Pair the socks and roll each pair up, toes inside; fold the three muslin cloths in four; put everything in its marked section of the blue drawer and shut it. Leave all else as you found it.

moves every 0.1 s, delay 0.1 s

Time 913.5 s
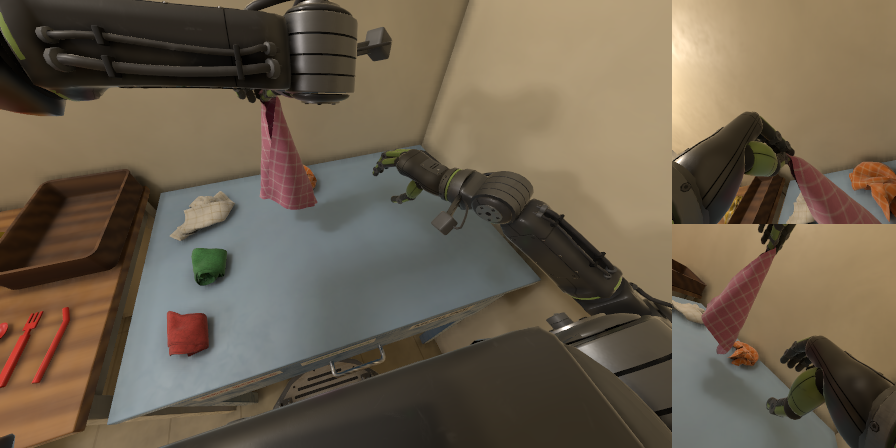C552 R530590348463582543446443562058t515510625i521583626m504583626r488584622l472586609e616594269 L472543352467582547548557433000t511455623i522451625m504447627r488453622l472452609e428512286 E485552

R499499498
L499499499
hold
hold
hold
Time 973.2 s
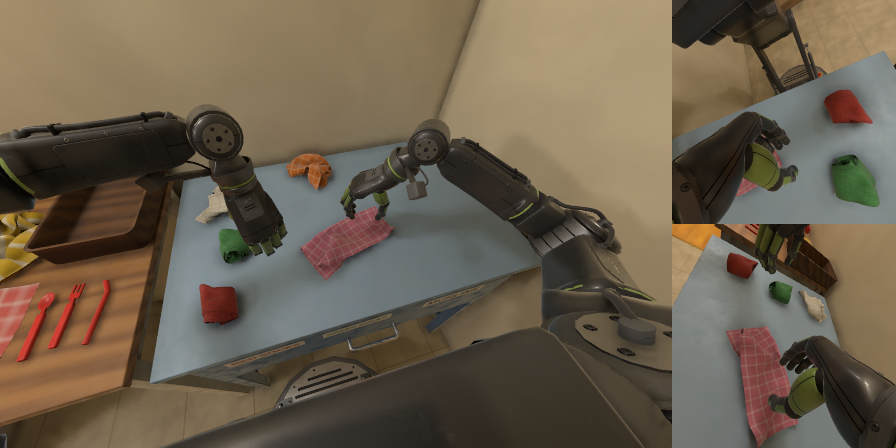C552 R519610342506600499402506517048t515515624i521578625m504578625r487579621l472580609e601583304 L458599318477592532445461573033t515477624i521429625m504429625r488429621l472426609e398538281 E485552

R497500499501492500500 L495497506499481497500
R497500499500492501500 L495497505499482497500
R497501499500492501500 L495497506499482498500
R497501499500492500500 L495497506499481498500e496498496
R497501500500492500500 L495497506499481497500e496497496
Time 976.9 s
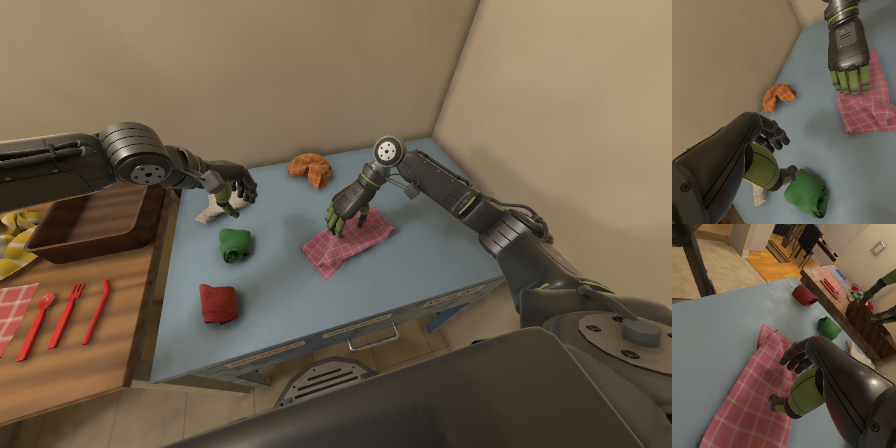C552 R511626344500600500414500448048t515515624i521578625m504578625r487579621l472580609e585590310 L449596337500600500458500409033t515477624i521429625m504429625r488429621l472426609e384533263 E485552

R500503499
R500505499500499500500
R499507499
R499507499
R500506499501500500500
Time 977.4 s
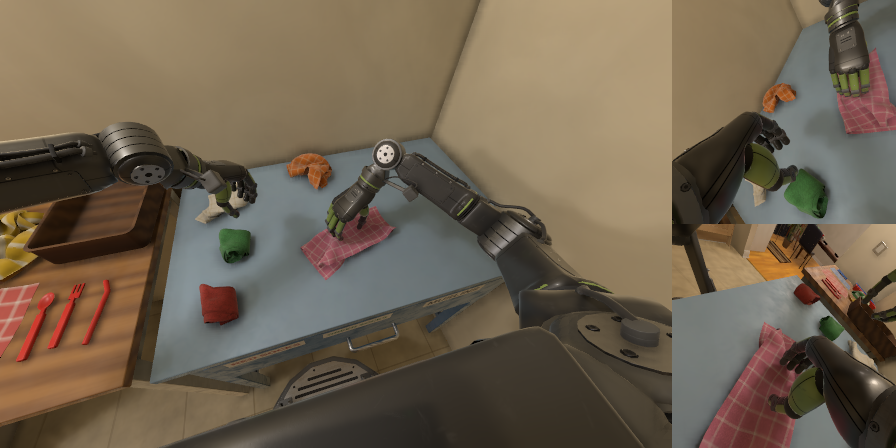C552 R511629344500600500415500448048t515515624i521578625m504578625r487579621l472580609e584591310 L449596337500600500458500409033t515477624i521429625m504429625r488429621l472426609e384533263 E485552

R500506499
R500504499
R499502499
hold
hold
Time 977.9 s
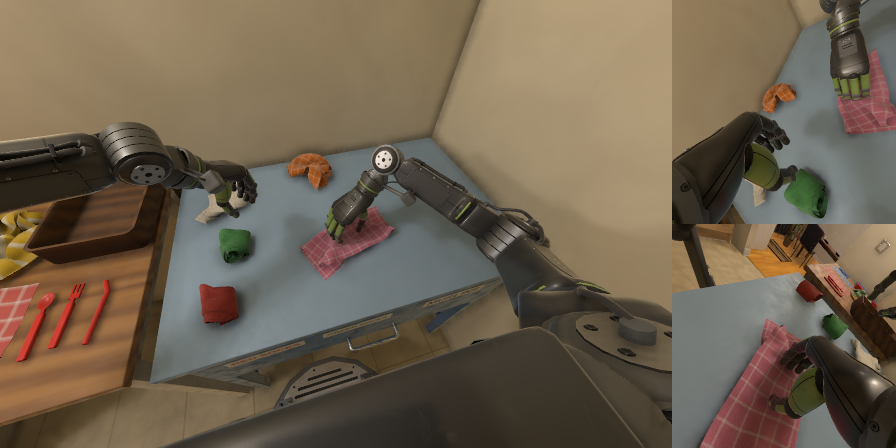C552 R511632344500600500415500448048t515515624i521578625m504578625r487579621l472580609e584592310 L449596337500600500458500409033t515477624i521429625m504429625r488429621l472426609e384533263 E485552

hold
R500500499
R500501499
R500502499
R501502499
R501502499
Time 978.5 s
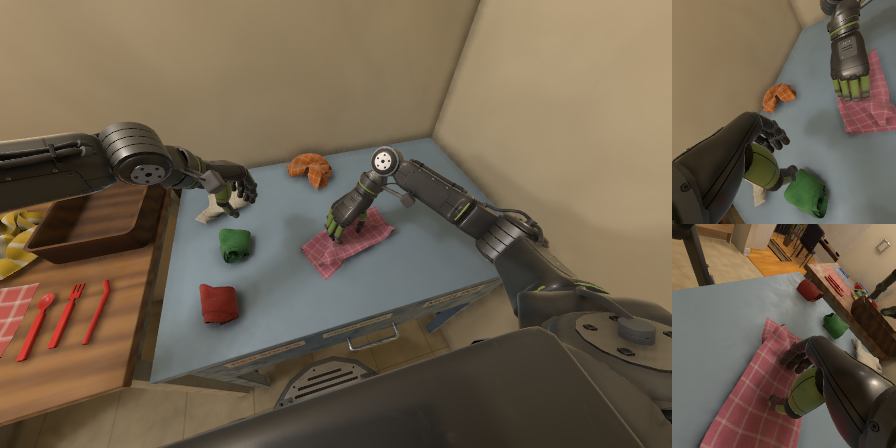C552 R511633344500600500415500448048t515515624i521578625m504578625r487579621l472580609e584592309 L449596337500600500458500409033t515477624i521429625m504429625r488429621l472426609e384533263 E485552

R500502499
R500502499
R500502499
R500502499
R500502499
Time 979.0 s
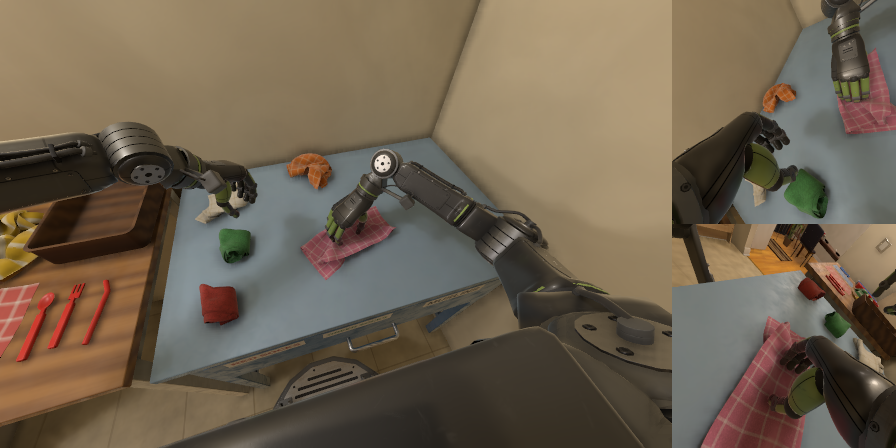C552 R511635344500600500415500448048t515515624i521578625m504578625r487579621l472580609e584593309 L449596337500600500458500409033t515477624i521429625m504429625r488429621l472426609e384533263 E485552

R500501499
R500501499
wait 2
Ri500500501
Rt500505500i500495500m500495500r500495500l500496500
hold
R501502499i500495500r500495500l500496500
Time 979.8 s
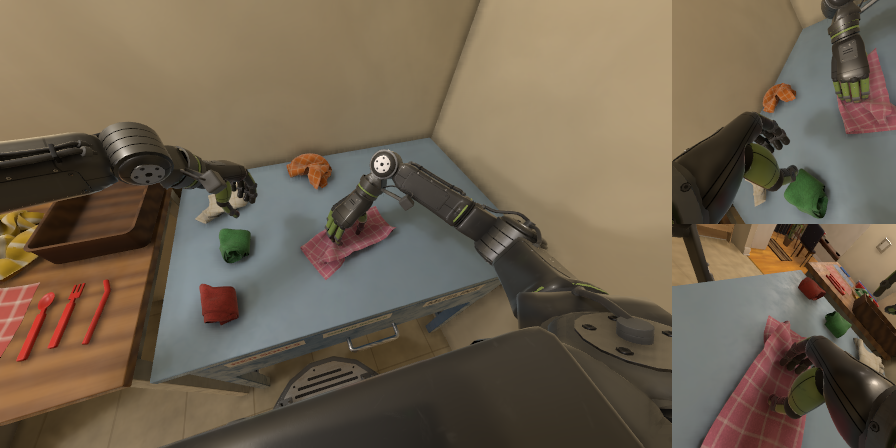C552 R511635344500600501415500448045t515516624i521576625m504576625r487577621l472578609e583593309 L449596337500600500458500409033t515477624i521429625m504429625r488429621l472426609e384533264 E485552

Rt500504500i500495500m500495500r500495500l500496500
Rt500504500r500495500l500496500
Rt500504500i500495500m500495500r500495500l500495500
Rt500505500i500495500m500495500r500495500l500495500
Ri500495500m500495500r500495500l501495500
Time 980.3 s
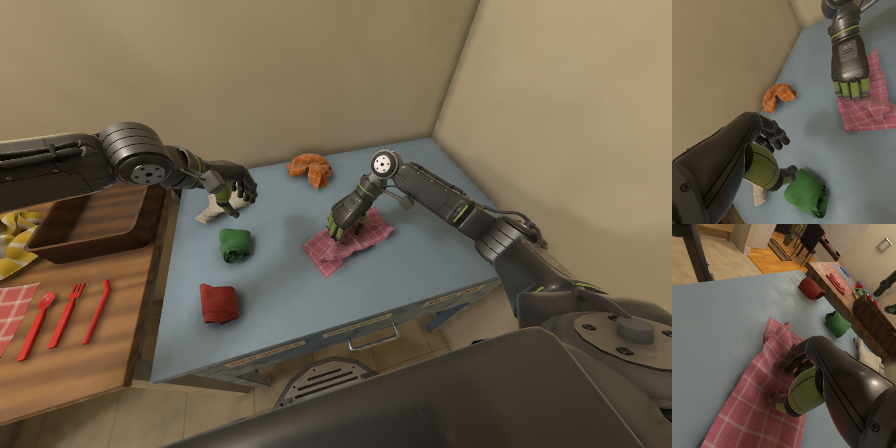C552 R511635344500600501415500448036t515519624i521569625m504569625r487569621l472572609e583593309 L449596337500600500458500409033t515477624i521429625m504429625r488429621l472426609e384533264 E485552

Rt500505500i500495500m500495500r500495500l501494500
R500502499t500505500i500495500m500495500r500495500l500494500
Rt500506500i500495500m500495500r500495500l500495500
Rt500506500i500494500m500495500r500495500l500494500
Rt500506500i500494500m500495500r500495500l500494500
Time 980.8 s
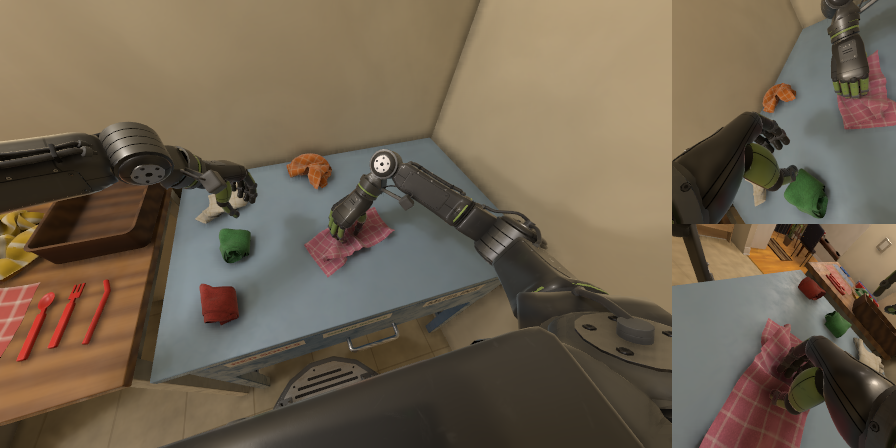C552 R511635344500600501415500448024t515523625i521562626m504561625r487561622l472563609e583593309 L449596337500600500458500409033t515477624i521429625m504429625r488429621l472426609e384533264 E485552

Rt500507500i500494500m500495500r500495500l500494500
Rt500507500i500493500m500495500r500495500l500494500
R501502498t500508499i500493499m500495500r500495500l500494500
Rt500508499i500492499m500495500r500495500l500494500
R501502499t500508500i500492499m500495500r500495500l500494500
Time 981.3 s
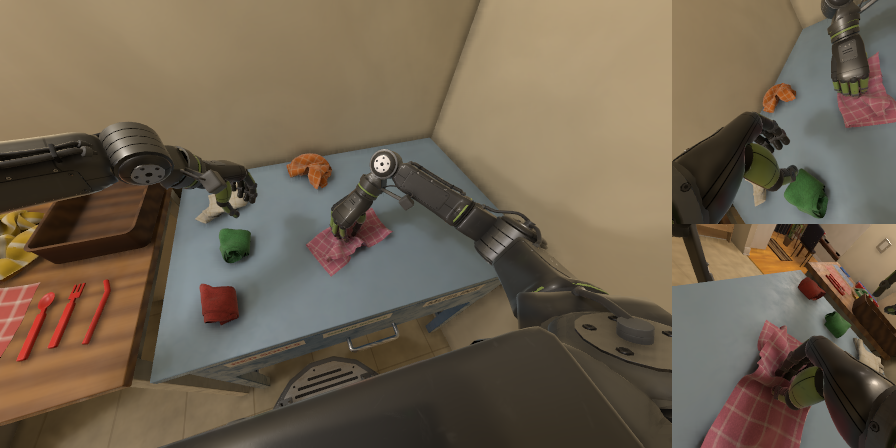C552 R511635344500600501415500448009t515530625i521554626m504554625r487553622l472553610e583593309 L449596337500600500458500409033t515477624i521429625m504429625r488429621l472426609e384533264 E485552

Rt500506500m500495500r500495500
Rt500503500r500496500
Rt502520493i499489496m501493497
Rt504537483i497481491m501489494
Rt506547473i496475486m501486492
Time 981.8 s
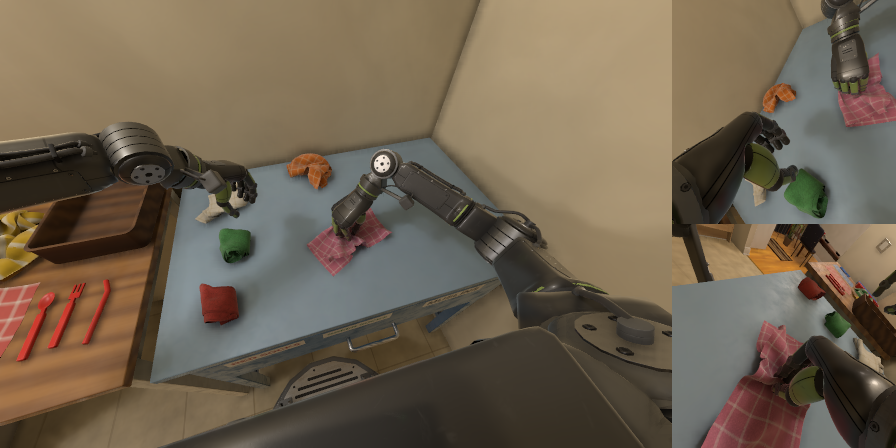C552 R511635344500600501415500448001t515533625i522549625m504550626r487547622l472548610e583593309 L449596337500600500458500409033t515477624i521429625m504429625r488429621l472426609e384533264 E485552

Rt506546474
hold
hold
Rm500486492
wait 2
Rt506545474
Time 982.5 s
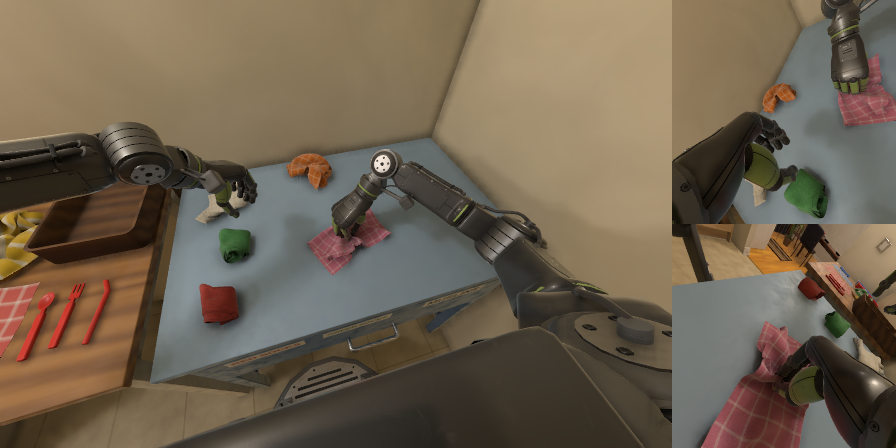C552 R511635344500600501415500448000t516535625i522549625m504549626r487547622l472548610e583593309 L449596337500600500458500409033t515477624i521429625m504429625r488429621l472426609e384533264 E485552

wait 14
R500499499
R500499498
R500497498
R501494498
R501490499500500499500
R501487499
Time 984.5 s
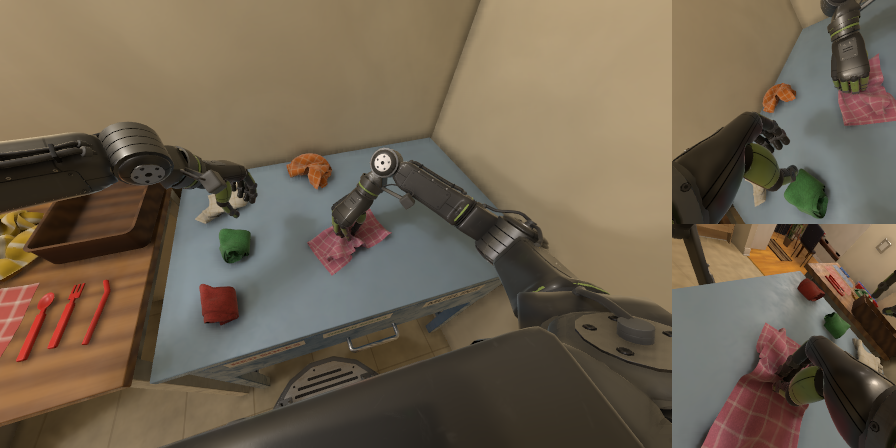C552 R511633343500600500415500448000t516535625i522549625m504549626r487547622l472548610e584593309 L449596337500600500458500409033t515477624i521429625m504429625r488429621l472426609e384533263 E485552

R500485499
R500485499
R500485499
R500487499
R500489499499500500500
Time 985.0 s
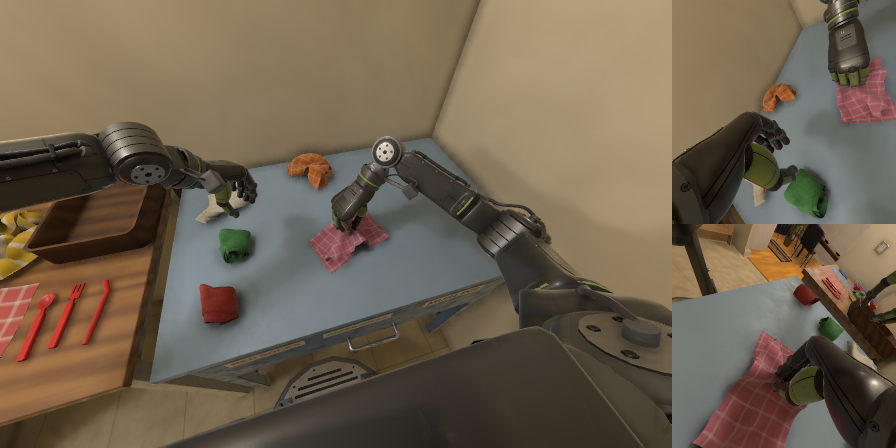C552 R511626343501600500415501448000t516535625i522549625m504549626r487547622l472548610e584590311 L449596337500600500458500409033t515477624i521429625m504429625r488429621l472426609e384533263 E485552

R500491499
R500493499
R500496499
hold
hold
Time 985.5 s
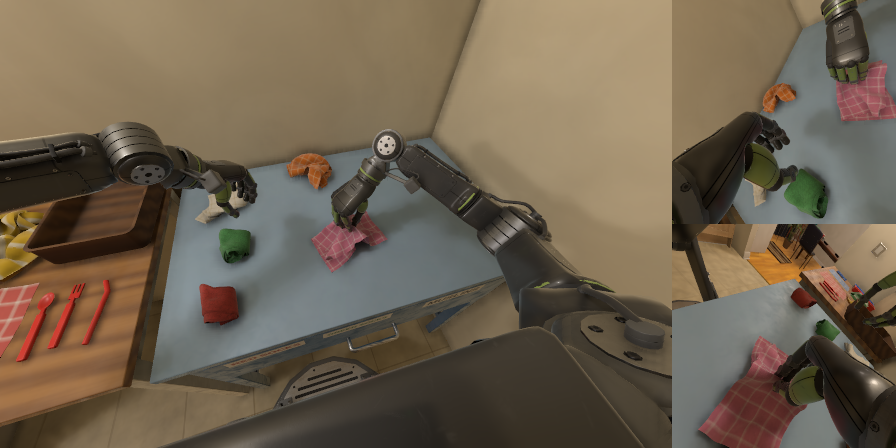C552 R511623343501600499415500448000t516535625i522549625m504549626r487547622l472548610e584589312 L449596337500600500458500409033t515477624i521429625m504429625r488429621l472426609e384533263 E485552

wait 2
R500496499
R500494499
R500491499501500499500
R500487499
R501483499501501499500
R502481499501501498500
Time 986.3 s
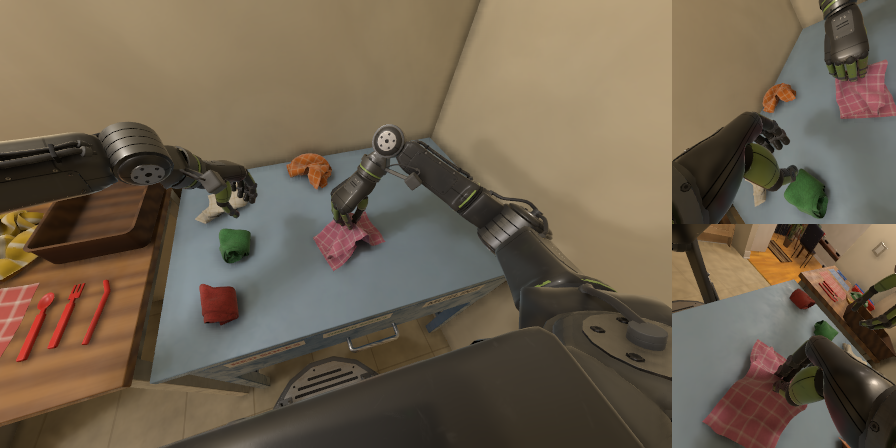C552 R511618343502600500415501448000t516535625i522549625m504549626r487547622l472548610e584587313 L449596337500600500458500409033t515477624i521429625m504429625r488429621l472426609e384533263 E485552

R504478499502502498500
R506476498502504497500
R509477497502507497500
R511477497502509497500
R515479497501510496500
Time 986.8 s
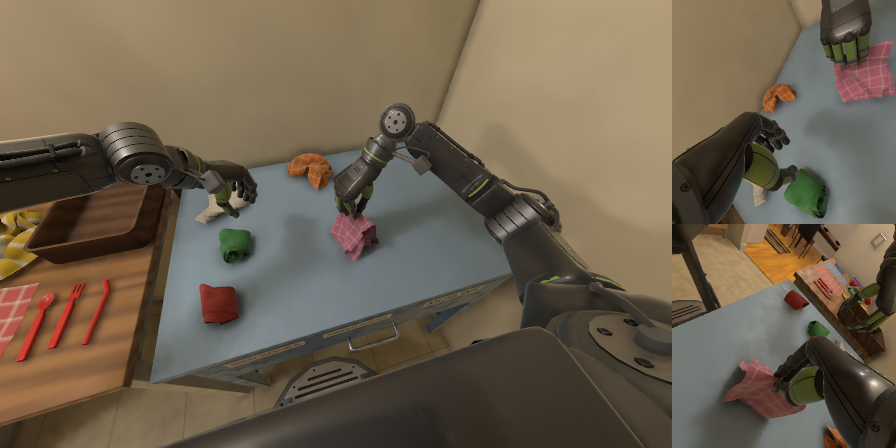C552 R513608343506600503412507454000t516535625i522549625m504549626r487547622l472548610e586583314 L449596337500600500458500409033t515477624i521429625m504429625r488429621l472426609e384533263 E485552

R517482496501512496500
R519486496501514496500
R520489495501515496500
R521491495501516495500
R521493495501516495500
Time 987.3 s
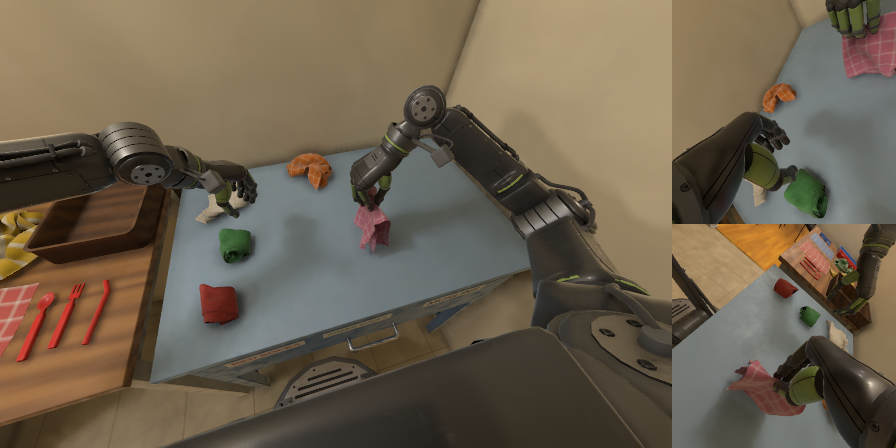C552 R523599342514599503404514476000t516535625i522549625m504549626r487547622l472548610e595578311 L449596337500600500458500409033t515477624i521429625m504429625r488429621l472426609e384533263 E485552

R520495496500515496500
R518497496500515496500
R516498496500513497500
R514498496500511497500
R512498497500509497500
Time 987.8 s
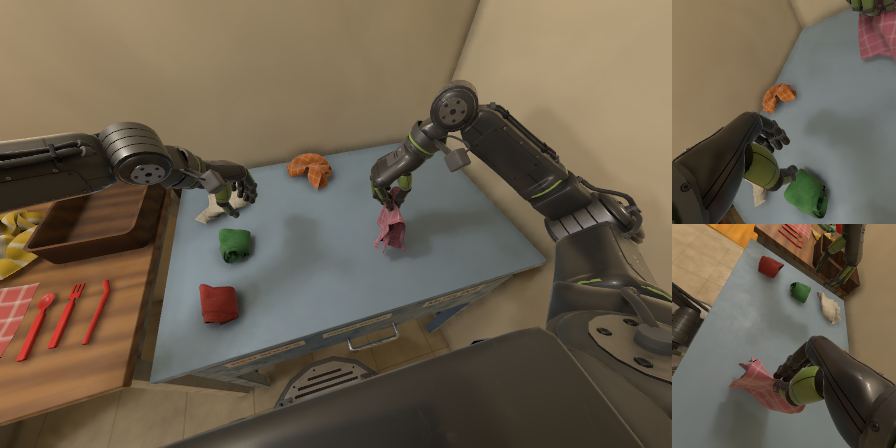C552 R535597339521598498403522506000t515535625i522549625m504549626r487547622l472548610e605574304 L448596337500600500458500409033t515477624i521429625m504429625r488429621l472426609e383533263 E485552

R509498497501507498500
R506498497501505499500
R503499498500503499500
R501499499
hold
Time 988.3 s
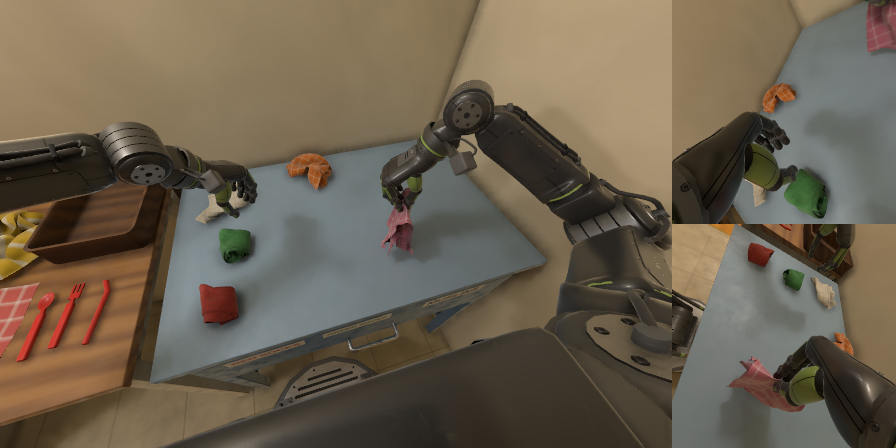C552 R538597339524597496404524516000t515535625i522549625m504549626r487547622l472548610e608572302 L448596337500600500458500409033t515477624i521429625m504429625r488429621l472426609e383533263 E485552

R500499499500500500500
hold
hold
hold
hold
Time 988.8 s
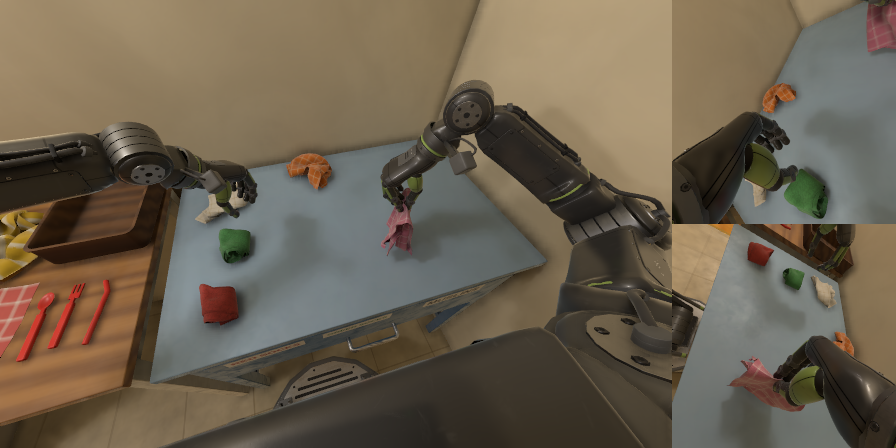C552 R539597339524597496404524516000t515535625i522549625m504549626r487547622l472548610e608572302 L448596337500600500458500409033t515477624i521429625m504429625r488429621l472426609e383533263 E485552

hold
hold
hold
hold
hold
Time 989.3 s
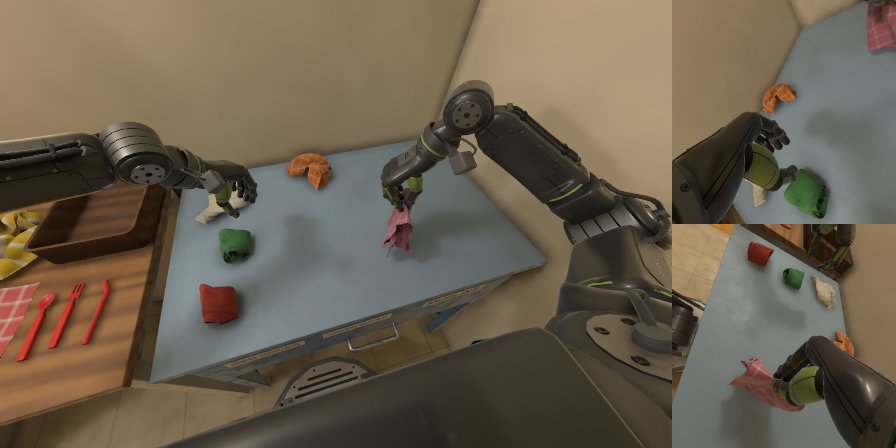C552 R539597339524597496404524516000t515535625i522549625m504549626r487547622l472548610e608572302 L448596337500600500458500409033t515477624i521429625m504429625r488429621l472426609e383533263 E485552

hold
hold
hold
hold
R501499500500501500500
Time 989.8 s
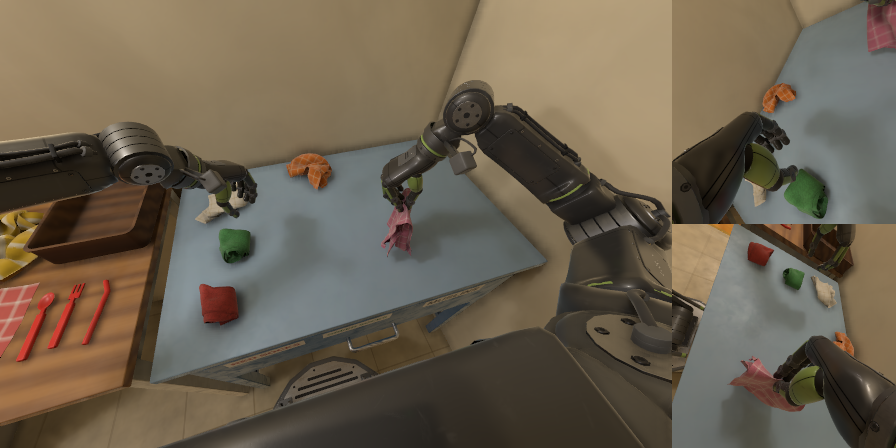C552 R539597339524597496404524516000t515535625i522549625m504549626r487547622l472548610e608572302 L448596337500600500458500409033t515477624i521429625m504429625r488429621l472426609e383533263 E485552

R504499502500502500500
R507499505500504500500
R510499508501506501500
R514500511501507501500
R517500513500508501500
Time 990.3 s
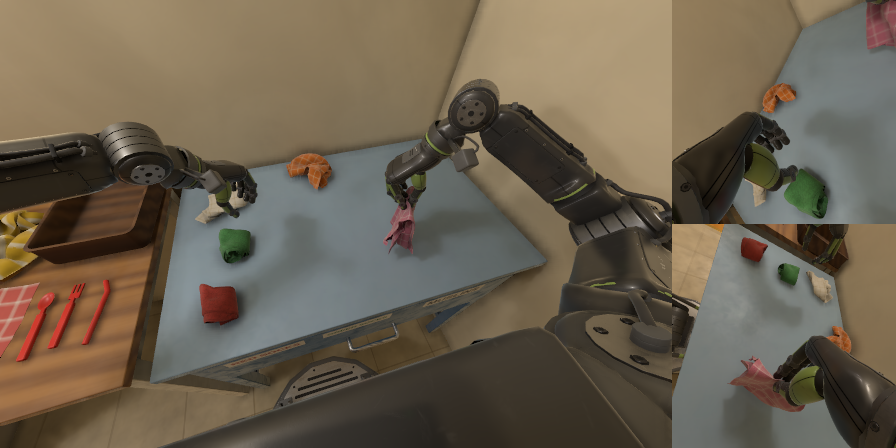C552 R542597341523597495405524522000t515535625i522549625m504549626r487547622l472548610e610572301 L448596337500600500458500409033t515477624i521429625m504429625r488429621l472426609e384533263 E485552

R521500517500510501500
R523501519501512501500
R525501520501513500500
R525501520501513500500
R525502520501514501500e507494493
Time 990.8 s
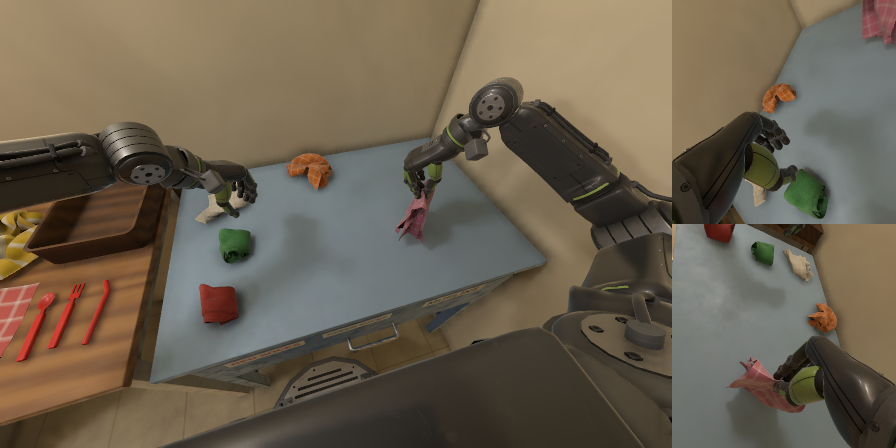C552 R553598351520598491411522540000t515535625i522549625m504549626r487547622l472548610e614569296 L448596337500600500458500409033t515477624i521429625m504429625r488429621l472426609e383533263 E485552

R526502521501515501500e506494494
R526502521501515501500
R525503520501515501500
R524504520501515501500
R524505519501516500500
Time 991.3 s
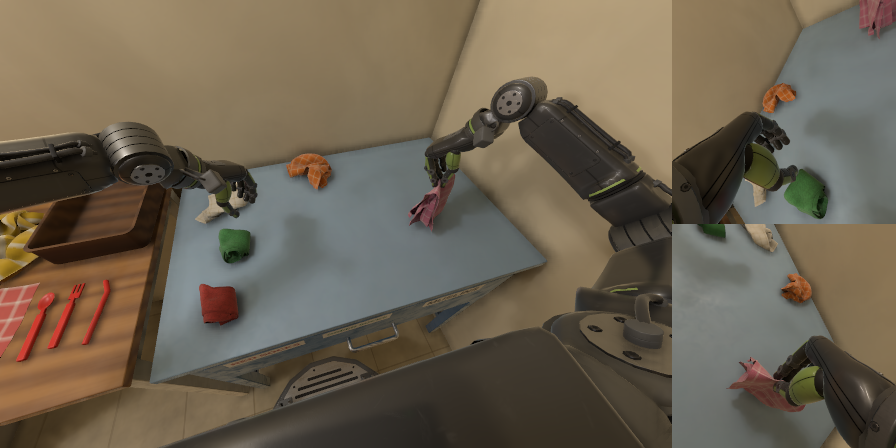C552 R567600363515598487425519563000t515535625i522549625m504549626r487547622l472548610e617567293 L448596337500600500458500409033t515477624i521429625m504429625r488429621l472426609e383533263 E485552

R523506516502517500500
R522506512502516501500
R521507506502515501500
R519509501502515501500t507545474
R517511494502514501500
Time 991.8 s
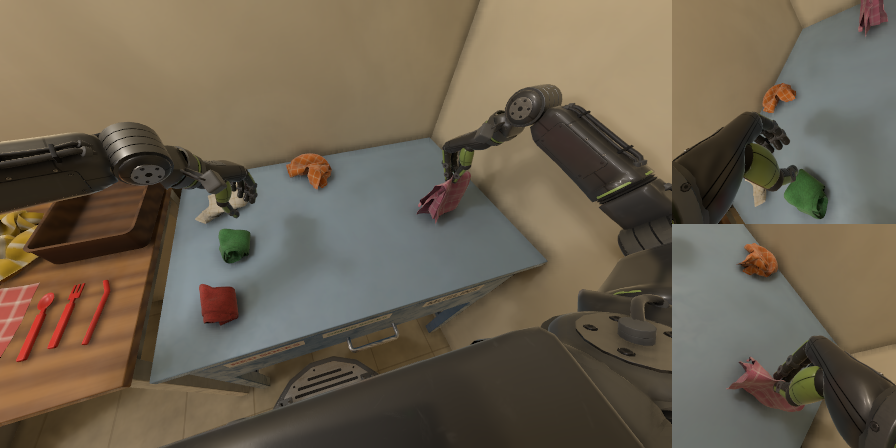C552 R580604371509599486447517583000t515535625i522549625m504550626r487547622l472548610e619566291 L448596337500600500458500409033t515477624i521429625m504429625r488429621l472426609e383533263 E485552

R515512487502512500500
R512512480502510500500
R510513476502508501500
R510513472502506501500
R509513470502504501500
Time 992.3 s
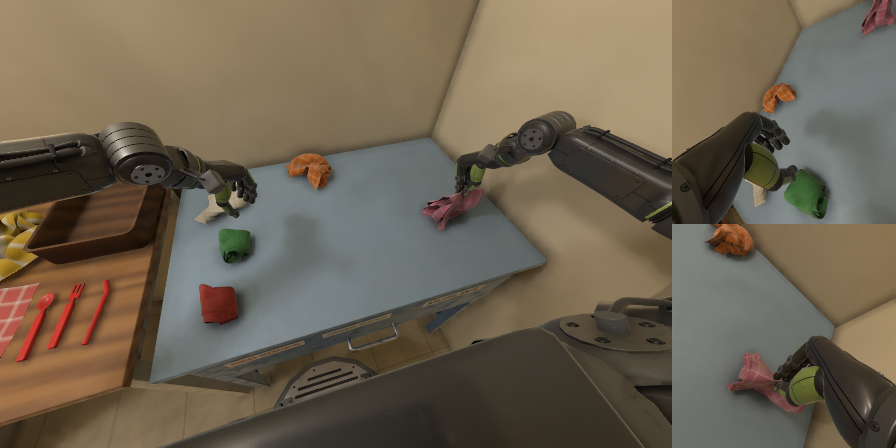C552 R588611364505599488466513593000t514535625i522549625m504550626r487547622l472548610e626557279 L448596337500600500458500409033t515477624i521429625m504429625r488429621l472426609e383533263 E485552

R507513469502502501500
R507514469502502501500
R507514470502501501500e500471484
R507515470502501501500e499477486
R507516472503501501500e499482487
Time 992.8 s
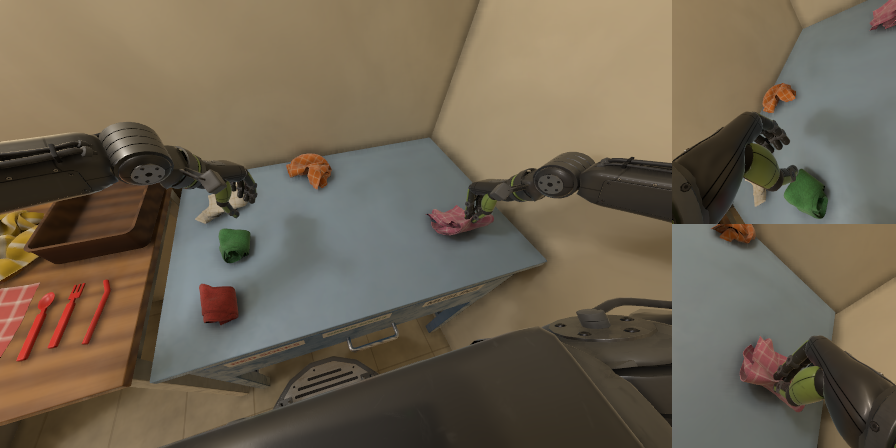C552 R593619348503600492470508595000t514535625i522549625m504550626r487547622l472548610e629537267 L448596337500600500458500409033t515477624i521429625m504429625r488429621l472426609e383533264 E485552

R507516474503500501500e499487490
R506514477503500501500
R504512480503500501500
R502511483502500501500
R502508487502500501500
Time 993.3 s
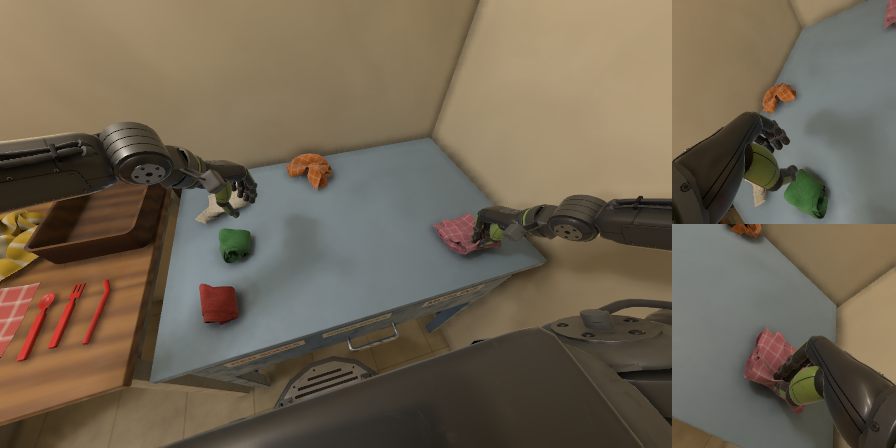C552 R597628335501600498470502595000t514535625i522549625m504550626r487547622l472548610e629531262 L448596338500600500458500409033t515477624i521429625m504429625r488429621l472426609e383533264 E485552

R502505491
R501503494501500500500
R500502496
hold
hold
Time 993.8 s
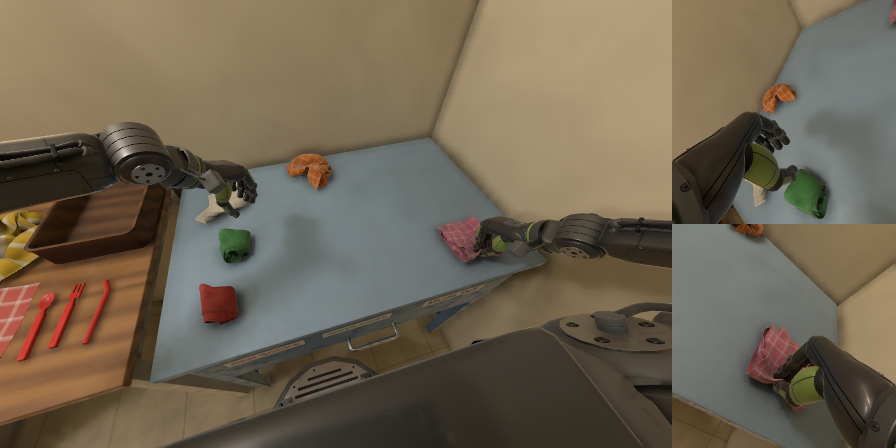C552 R598631331500600500470500596000t514535625i522549625m504550626r487547622l472548610e629532258 L448596338500600500458500409033t515477624i521429625m504429625r488429621l472426609e383533264 E485552

hold
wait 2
R499500499t506541478i497478489m501489493r500502500l500502500
R499501499t503522490i499494496m500501497r500509500l498511501
Rt501497499i500513501m498513500r499518501l499520500
Rt501488500i499519501m497516499r500519500l501521500
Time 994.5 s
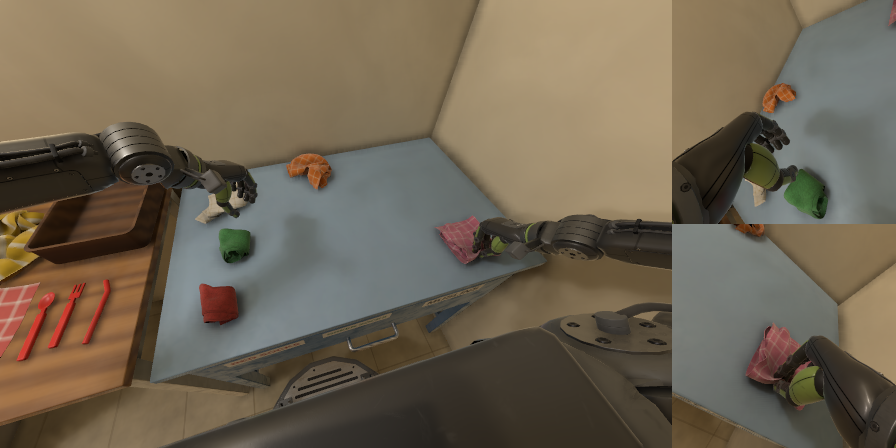C552 R598632331500600500470500596001t514538623i522553625m505555625r487556622l471559610e630533259 L448596338500600500458500409033t515477624i521429625m504429625r488429621l472426609e383533264 E485552

Rt501483501i499521500m498517499
Rt500488501i499512499m499510499r501507499l501506499
Rt500496500i500504499m500504500
Ri500499500m500500501r500502500
R500499499
Rm500499500
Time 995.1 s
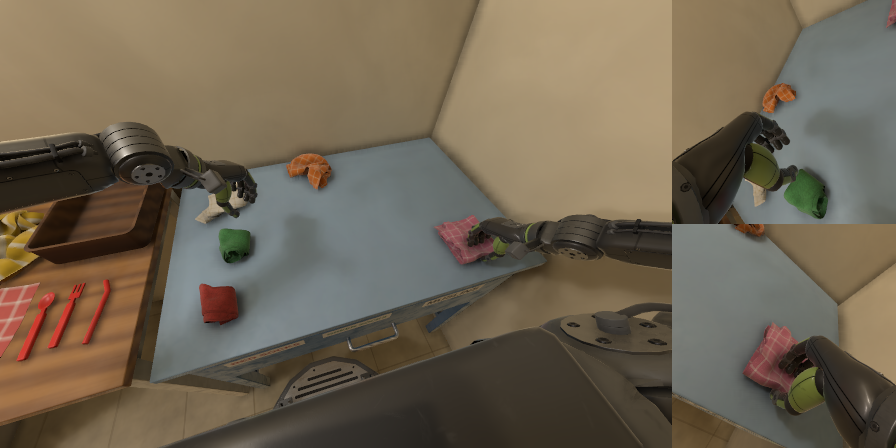C552 R597632331500600500470500596033t515523624i521570625m504571625r487570621l472572609e630533259 L448596338500600500458500409033t515477624i521429625m504429625r488429621l472426609e383533264 E485552

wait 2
R499496499
R499494498
R500490498
R500487498499499499500
R500482500497498499500
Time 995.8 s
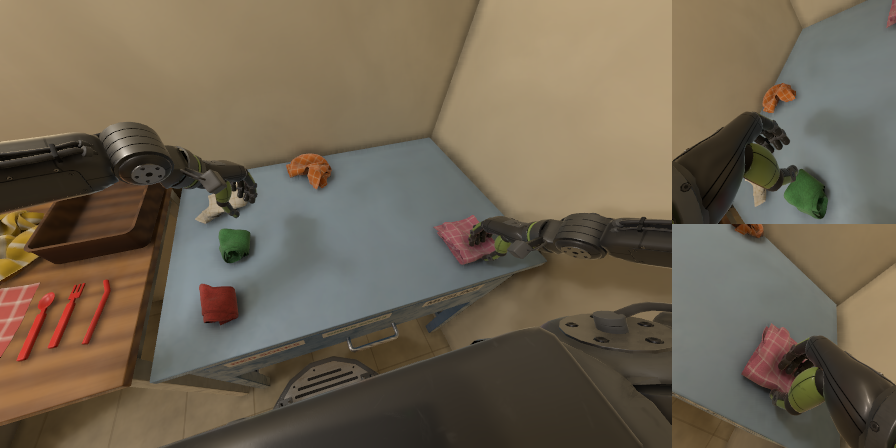C552 R598630331500600500470500595032t515523624i521570625m504570625r487570622l472572609e629531258 L448596338500600500458500409033t515477624i521429625m504429625r488429621l472426609e383533264 E485552

R500480502495498499500
R499481504495498498500e483468520
R497483506495497498500e489481512
R498484507495497498500
R498482510494496497500
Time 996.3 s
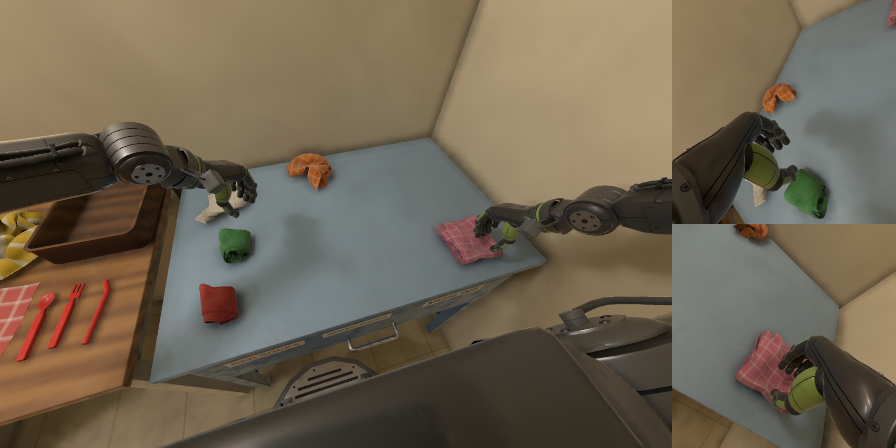C552 R598621333503600492466508594032t515523624i521570625m504570625r487570622l472572609e622516266 L448596337500600500458500409033t515477624i521429625m504429625r488429621l472426609e383533264 E485552

R498479514492494497500
R498477518491493497500
R498478521491493496500
R498481520492494496500
R499483518494495497500
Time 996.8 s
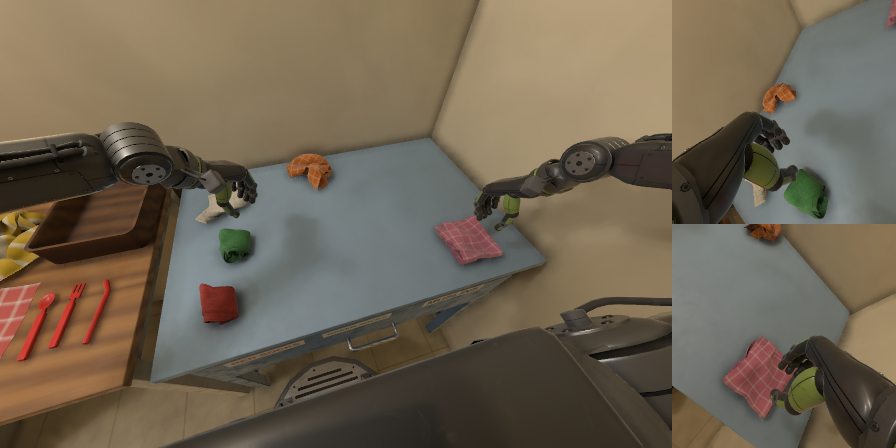C552 R597610342511597479458524587032t515523624i521570625m504570625r487570622l472572609e625523268 L448596338500600500458500409033t515477624i521429625m504429625r488429621l472426609e383533264 E485552

R500486515496496497500
R500489512497497498500
R500491508498498499500
R500494505498498499500
R500496502
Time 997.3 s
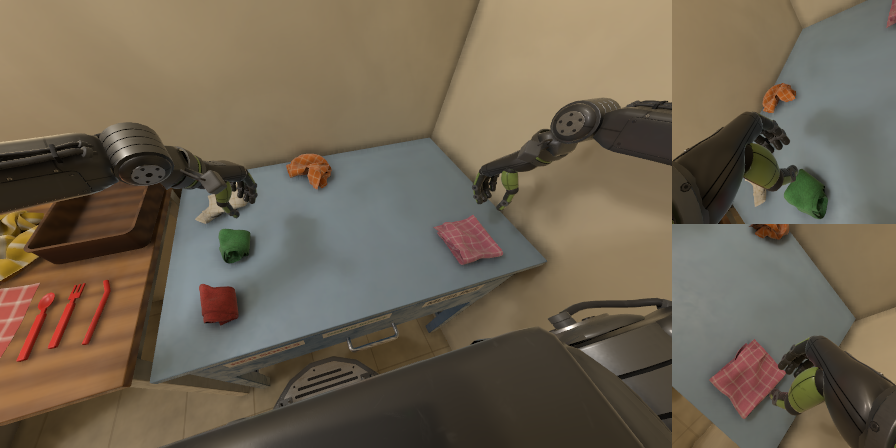C552 R597603350517594471453534582032t515523624i521570625m504570625r487570622l472572609e625532276 L448596337500600500458500409033t515477624i521429625m504429625r488429621l472426609e383533264 E485552

hold
hold
hold
R496499500501501500500t500498500i500502500m500502500r500502500l500502500
R493499502501502500500
